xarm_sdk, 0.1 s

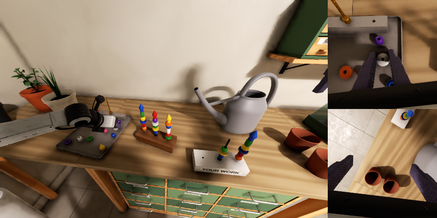R 392 -387 327, 0 0 -100, 94 34 0, 128. L 565 318 21, 61 2 -79, 3 -100 0, 27. Base. Head 6 35. Camera 158 9 443, 81 9 -57, 10 -99 0
right.set_servo_cartesian([392.3, -386.8, 327.4, -180.0, 0.1, 109.8])
right.set_gripper_position(850)
left.set_servo_cartesian([564.6, 317.7, 21.4, -179.9, -37.9, 1.4])
left.set_gripper_position(182)
base.move(0.0, 0.0, 0.0)
head.move(6.0, 35.0)

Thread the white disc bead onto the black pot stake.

right.set_servo_cartesian([392.2, -386.9, 327.3, -180.0, 0.1, 109.8])
left.set_servo_cartesian([564.7, 317.7, 24.0, -179.9, -37.8, 1.4])
left.set_gripper_position(0)
base.move(-0.1, 0.0, 0.0)
